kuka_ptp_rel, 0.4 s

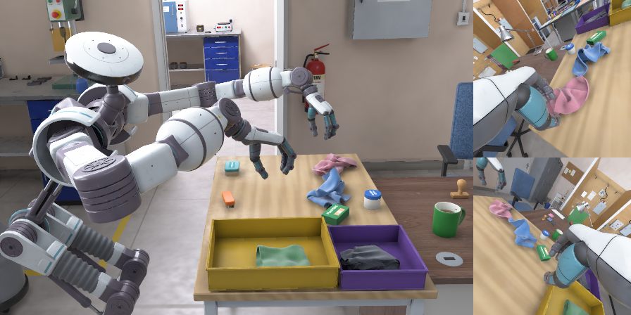R joints 143 65 -95 129 62 -64 59, 696 -185 195, 20 5 -98, 95 24 21, 42, tips 21 27 153, 30 89 155, 6 89 154. L joints 118 50 -69 71 100 -67 -30, 922 342 128, 3 -5 -100, -68 73 -6, 41, tips 21 -27 153, 30 -88 155, 6 -88 154. Torso joints 280. Base. Camera 621 -1490 757, -3 93 -37, 100 2 -3

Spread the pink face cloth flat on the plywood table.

R: PTP_REL {A1 0.19, A2 -0.03, A3 0.12, A4 0.01, A5 0.19, A6 -0.14, A7 -0.05}
L: PTP_REL {A1 1.67, A2 0.49, A3 -3.34, A4 2.16, A5 -3.76, A6 3.68, A7 8.83}
L: GRIP(40.8)
SET_torso({t1 -1.6})
